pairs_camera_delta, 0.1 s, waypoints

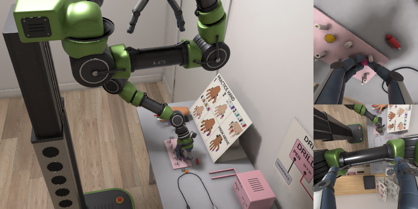R -1 -223 868, -4 76 65, 97 -12 19, 126, tips 0 -75 146, 12 74 147, -12 74 147. L 136 274 1561, -4 76 65, 67 50 -55, 6, tips 0 12 145, 12 -10 147, -12 -11 147. Base. Camera 2021, 3 -76 -65

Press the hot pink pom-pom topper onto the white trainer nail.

R: position x=+0 y=+0 z=+0 rotation rx=+0.0 ry=+0.0 rz=-0.1 | L: position x=+0 y=-2 z=-1 rotation rx=-0.4 ry=+5.5 rz=+4.5 grip=-6 thumb thumb_x=+0 thumb_y=-3 thumb_z=-1 index index_x=+0 index_y=+2 index_z=+0 middle middle_x=+0 middle_y=+1 middle_z=+0 | base forward=+0 left=+0 turn_left=+0.0
